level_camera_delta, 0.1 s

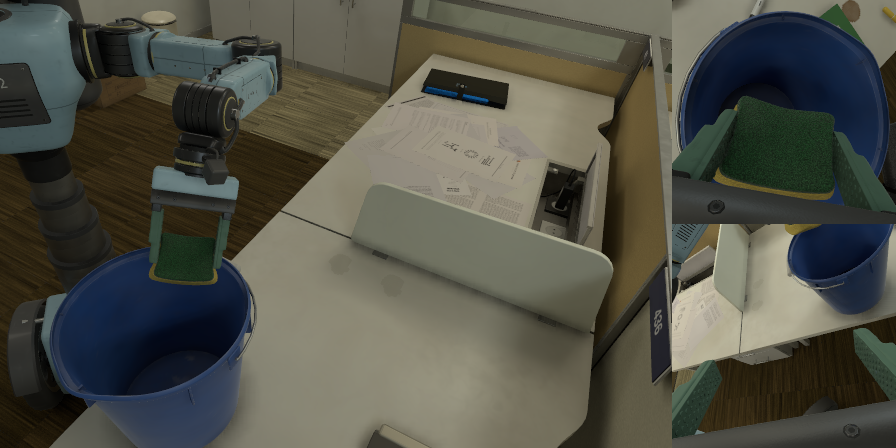R -587 314 629, 81 58 -5, -31 35 -88, 110. L -181 485 467, -12 84 -54, -96 -24 -16, 75. Camera 1577, 5 66 75, 100 -7 0

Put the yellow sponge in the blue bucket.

R500500501 L497500497500500500498
